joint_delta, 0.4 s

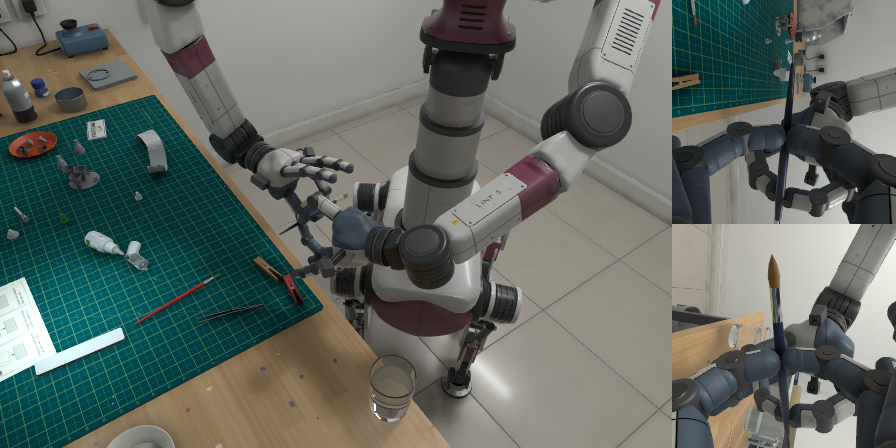R joints 91 40 4 106 -98 73 -25, 393 -204 160, 46 87 -18, -6 23 97, 1, tips 0 -12 129, 23 79 145, 0 6 131, -23 79 145. L joints 52 -6 102 41 138 61 -114, 450 -239 166, -36 -90 -23, -25 -14 96, 0, tips 0 11 129, 23 -88 140, 0 -6 130, -23 -86 141. Torso joints 306. Camera 1047 -59 756, -71 -14 -69, -20 98 1

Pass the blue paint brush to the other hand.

R512511479501484507507514t500491501i500507497m500510500r500507497 L501502500504500499502500t500494497i500508504m500509495r500508503
